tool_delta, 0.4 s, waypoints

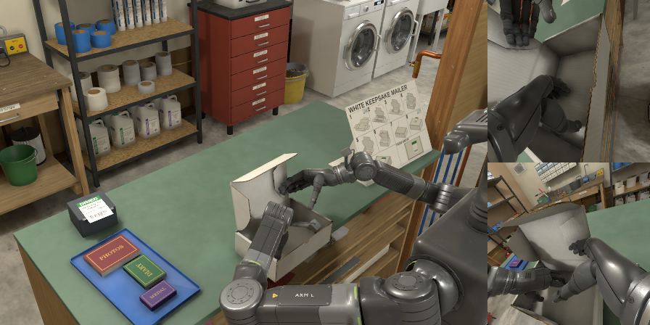R 173 863 1139, -63 52 -58, -68 0 73, 96, tips 16 -12 123, 22 105 124, 4 105 126, -13 107 122, -28 103 103. L 119 988 1039, -5 100 -6, -13 -7 -99, 68, tips 15 -6 124, 21 -89 126, 4 -88 125, -13 -88 121, -27 -89 109. Base. Camera 1869, 1 54 84, 100 -1 0

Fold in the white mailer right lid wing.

R499503500500500500500t500500500i500500500m501503500r500500500l500502500 L501501512496500500505t500500500i501489499m500500500r500500500l500498499 B500500500
